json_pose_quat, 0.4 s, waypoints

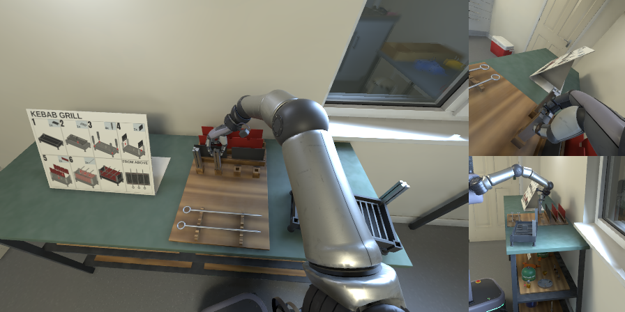R 583 -107 129, -23 13 -96, 41 91 3, 15, tips 13 26 104, 20 53 105, 5 53 105, -8 34 51. Base. Head -18 48. Camera 126 -26 623, 64 -21 -74, -31 -95 0
{"arm": {"position": [0.583, -0.107, 0.129], "rotation": [0.126, -0.204, -0.970, -0.041], "gripper": 0.015, "thumb": [0.013, 0.026, 0.104], "index": [0.020, 0.053, 0.105], "middle": [0.005, 0.053, 0.105], "ring": [-0.008, 0.034, 0.051]}, "base": [0.000, 0.000, 0.000], "head": [-0.315, 0.838]}

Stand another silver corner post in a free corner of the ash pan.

{"arm": {"position": [0.580, -0.108, 0.167], "rotation": [0.123, -0.191, -0.973, -0.039], "gripper": 0.000, "thumb": [0.014, 0.042, 0.099], "index": [0.019, 0.046, 0.103], "middle": [0.005, 0.044, 0.102], "ring": [-0.008, 0.034, 0.049]}, "base": [0.000, 0.000, 0.001]}
